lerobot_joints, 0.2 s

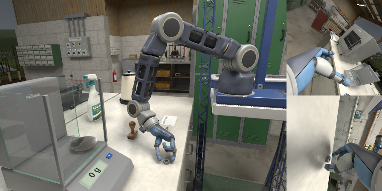R joints 54 64 -4 102 57 65 134, 539 -384 18, 67 17 -72, -25 97 -1, 19, tips 13 18 105, 12 61 105, 6 37 62, -8 34 55. L joints 9 22 -10 132 -77 -75 128, 634 56 359, 1 -100 -5, -96 -3 28, 81, tips 13 10 103, 18 -89 104, 3 -89 105, -11 -90 102. Torso joints 660. Camera 1052 -281 396, -91 -32 -27, -32 95 -3
{"right_j1.pos": 54.2, "right_j2.pos": 64.1, "right_j3.pos": -3.7, "right_j4.pos": 102.0, "right_j5.pos": 56.8, "right_j6.pos": 64.7, "right_j7.pos": 133.5, "right_grip.pos": 23, "right_thumb_x.pos": 12.5, "right_thumb_y.pos": 17.7, "right_thumb_z.pos": 104.6, "right_index_x.pos": 12.1, "right_index_y.pos": 61.5, "right_index_z.pos": 105.2, "right_middle_x.pos": 5.5, "right_middle_y.pos": 36.7, "right_middle_z.pos": 62.4, "right_ring_x.pos": -8.5, "right_ring_y.pos": 33.6, "right_ring_z.pos": 55.4, "left_j1.pos": 9.2, "left_j2.pos": 22.5, "left_j3.pos": -10.3, "left_j4.pos": 132.2, "left_j5.pos": -77.2, "left_j6.pos": -74.7, "left_j7.pos": 127.9, "left_grip.pos": 100, "left_thumb_x.pos": 12.6, "left_thumb_y.pos": 10.3, "left_thumb_z.pos": 103.3, "left_index_x.pos": 17.8, "left_index_y.pos": -89.0, "left_index_z.pos": 104.3, "left_middle_x.pos": 3.3, "left_middle_y.pos": -89.5, "left_middle_z.pos": 105.3, "left_ring_x.pos": -10.6, "left_ring_y.pos": -90.1, "left_ring_z.pos": 102.1, "t1.pos": 659.7}

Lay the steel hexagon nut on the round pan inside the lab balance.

{"right_j1.pos": 54.2, "right_j2.pos": 65.0, "right_j3.pos": -3.6, "right_j4.pos": 101.4, "right_j5.pos": 57.0, "right_j6.pos": 64.4, "right_j7.pos": 133.1, "right_grip.pos": 9, "right_thumb_x.pos": 12.5, "right_thumb_y.pos": 23.7, "right_thumb_z.pos": 104.6, "right_index_x.pos": 13.1, "right_index_y.pos": 50.6, "right_index_z.pos": 105.2, "right_middle_x.pos": 5.5, "right_middle_y.pos": 36.8, "right_middle_z.pos": 62.0, "right_ring_x.pos": -8.4, "right_ring_y.pos": 33.6, "right_ring_z.pos": 55.9, "left_j1.pos": 9.2, "left_j2.pos": 22.5, "left_j3.pos": -10.3, "left_j4.pos": 132.2, "left_j5.pos": -77.2, "left_j6.pos": -74.7, "left_j7.pos": 127.8, "left_grip.pos": 100, "left_thumb_x.pos": 12.6, "left_thumb_y.pos": 10.3, "left_thumb_z.pos": 103.3, "left_index_x.pos": 17.8, "left_index_y.pos": -89.0, "left_index_z.pos": 104.3, "left_middle_x.pos": 3.3, "left_middle_y.pos": -89.5, "left_middle_z.pos": 105.3, "left_ring_x.pos": -10.6, "left_ring_y.pos": -90.1, "left_ring_z.pos": 102.1, "t1.pos": 659.8}
